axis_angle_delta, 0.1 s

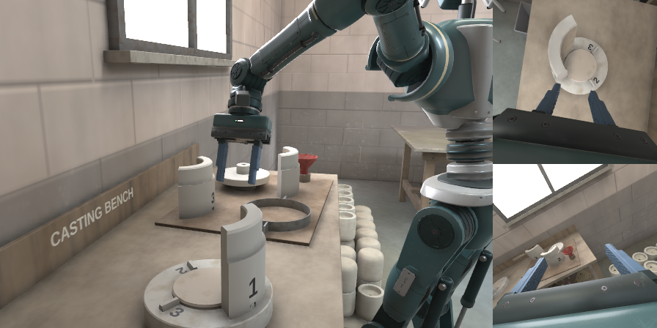R 278 -388 384, 82 52 -22, 48 -85 -20, 110. L 143 630 230, -23 33 -92, 82 58 0, 54. Base. Camera -453 1074 434, 76 -60 -23, -62 -79 1

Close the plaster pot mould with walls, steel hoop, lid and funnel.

right position: 0.0 0.0 0.0
left position: 5.0 -2.2 0.1; rotation: 0.69 0.16 0.71 0.4
base: 0.0 0.0 0.0
